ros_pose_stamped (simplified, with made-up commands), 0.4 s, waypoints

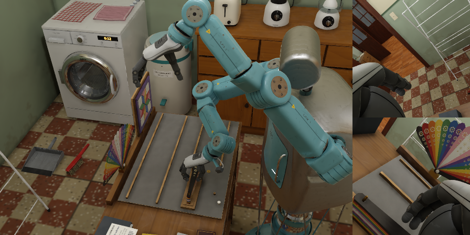R 428 -65 76, 4 -1 -100, 94 -34 4, 27, tips 15 26 124, 24 68 125, 7 68 125. L 534 51 636, 0 0 -100, -100 0 0, 96, tips 15 12 123, 21 -106 124, 4 -106 125. Base. Camera 574 944 1225, -7 -77 -63, -99 12 -4
right_pose: {position: {x: 0.4277, y: -0.0654, z: 0.0758}, orientation: {x: 0.817, y: 0.576, z: 0.015, w: 0.015}}
right_gripper: {position: 0.0274}
right_thumb: {thumb_x: 0.0146, thumb_y: 0.0258, thumb_z: 0.1242}
right_index: {index_x: 0.0236, index_y: 0.0680, index_z: 0.1253}
right_middle: {middle_x: 0.0067, middle_y: 0.0685, middle_z: 0.1254}
left_pose: {position: {x: 0.5342, y: 0.0509, z: 0.6362}, orientation: {x: -0.707, y: 0.707, z: -0.001, w: 0.002}}
left_gripper: {position: 0.0960}
left_thumb: {thumb_x: 0.0152, thumb_y: 0.0120, thumb_z: 0.1231}
left_index: {index_x: 0.0212, index_y: -0.1057, index_z: 0.1242}
left_middle: {middle_x: 0.0041, middle_y: -0.1062, middle_z: 0.1253}
base: {forward: 0.0000, left: 0.0000, turn_left: 0.000}

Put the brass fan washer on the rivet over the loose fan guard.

right_pose: {position: {x: 0.4273, y: -0.0654, z: 0.0968}, orientation: {x: 0.817, y: 0.577, z: 0.014, w: 0.015}}
right_gripper: {position: 0.0277}
right_thumb: {thumb_x: 0.0148, thumb_y: 0.0252, thumb_z: 0.1242}
right_middle: {middle_x: 0.0067, middle_y: 0.0686, middle_z: 0.1254}
left_pose: {position: {x: 0.5341, y: 0.0509, z: 0.6362}, orientation: {x: -0.707, y: 0.707, z: -0.001, w: 0.002}}
base: {forward: -0.0001, left: 0.0000, turn_left: 0.000}
